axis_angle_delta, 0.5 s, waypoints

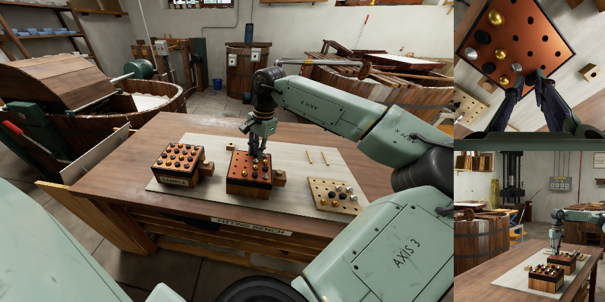R 655 165 123, 0 0 -100, 42 91 0, 20. Base. Camera 230 43 485, 66 39 -64, 51 -86 0

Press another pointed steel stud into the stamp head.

position: 0.0 0.0 0.5; rotation: -0.34 0.94 0.04 0.1; gripper: 3.2
base: 0.0 0.0 0.0
